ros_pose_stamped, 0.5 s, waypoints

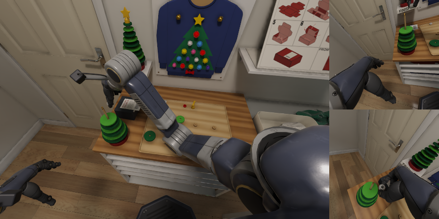R 522 38 271, -3 27 -96, 100 9 0, 8, tips 15 30 124, 15 61 126, 7 45 64, -10 41 58, -22 41 52. L 332 272 167, 0 -26 -97, -100 0 0, 96, tips 15 12 123, 21 -106 124, 4 -106 125, -13 -107 122, -28 -104 102. Base. Head -22 50. Camera 104 -27 656, 59 -24 -77, -37 -93 0
right_pose: {position: {x: 0.5215, y: 0.0385, z: 0.2708}, orientation: {x: -0.668, y: -0.731, z: -0.092, w: 0.105}}
right_gripper: {position: 0.0077}
right_thumb: {thumb_x: 0.0151, thumb_y: 0.0304, thumb_z: 0.1244}
right_index: {index_x: 0.0153, index_y: 0.0614, index_z: 0.1256}
right_middle: {middle_x: 0.0066, middle_y: 0.0447, middle_z: 0.0640}
right_ring: {ring_x: -0.0096, ring_y: 0.0415, ring_z: 0.0577}
right_little: {little_x: -0.0217, little_y: 0.0413, little_z: 0.0519}
left_pose: {position: {x: 0.3319, y: 0.2719, z: 0.1668}, orientation: {x: 0.700, y: -0.702, z: 0.091, w: 0.093}}
left_gripper: {position: 0.0960}
left_thumb: {thumb_x: 0.0151, thumb_y: 0.0120, thumb_z: 0.1231}
left_index: {index_x: 0.0211, index_y: -0.1057, index_z: 0.1242}
left_middle: {middle_x: 0.0040, middle_y: -0.1062, middle_z: 0.1253}
left_ring: {ring_x: -0.0125, ring_y: -0.1069, ring_z: 0.1215}
left_little: {little_x: -0.0281, little_y: -0.1044, little_z: 0.1022}
base: {forward: 0.0000, left: 0.0000, turn_left: 0.000}
head: {pan: -0.384, tilt: 0.872}

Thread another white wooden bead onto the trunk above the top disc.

right_pose: {position: {x: 0.5284, y: 0.0719, z: 0.2646}, orientation: {x: -0.668, y: -0.731, z: -0.092, w: 0.104}}
right_gripper: {position: 0.0000}
right_thumb: {thumb_x: 0.0151, thumb_y: 0.0374, thumb_z: 0.1224}
right_index: {index_x: 0.0162, index_y: 0.0553, index_z: 0.1234}
right_middle: {middle_x: 0.0066, middle_y: 0.0447, middle_z: 0.0639}
right_ring: {ring_x: -0.0096, ring_y: 0.0416, ring_z: 0.0576}
right_little: {little_x: -0.0213, little_y: 0.0408, little_z: 0.0521}
left_pose: {position: {x: 0.3320, y: 0.2722, z: 0.1667}, orientation: {x: 0.700, y: -0.702, z: 0.091, w: 0.093}}
